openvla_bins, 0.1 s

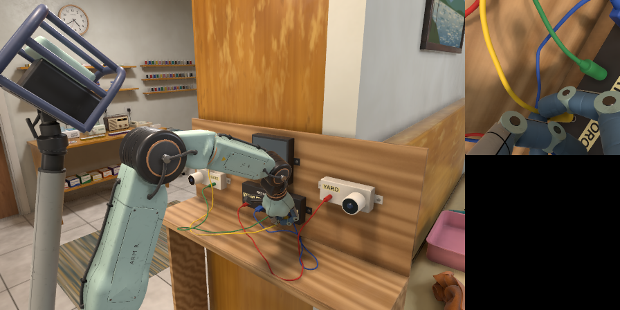R 155 219 974, 18 73 66, 63 -60 49, 14, tips 0 29 102, 8 0 130, -8 -1 130. Base. Camera 1393, -3 -96 -27

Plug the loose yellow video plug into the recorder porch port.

130 128 129 128 128 128 21 128 128 128 128 128 128 128 128 128 128 128 128
